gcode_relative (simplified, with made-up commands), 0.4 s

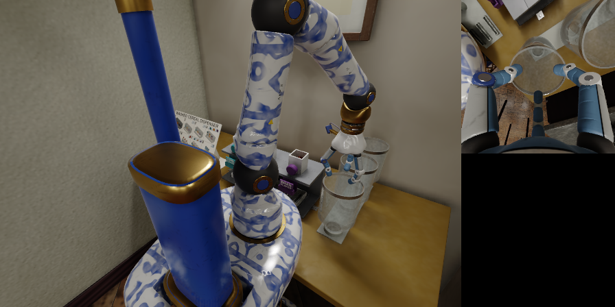R 334 -146 260, 0 0 -100, 43 -90 0, 58, tips 0 -38 147, 32 18 147, -32 19 147. Base. Camera -323 -253 716, 65 56 -52, 61 -79 -8

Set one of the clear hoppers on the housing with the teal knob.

G91 G1 X-8.4 Y-6.8 Z-7.3 A0.0 B0.0 C0.4 S111.5
M100 (thumb) 0.0 -21.7 -0.8
M100 (index) 18.6 11.3 -0.7
M100 (middle) -19.6 12.0 -0.8
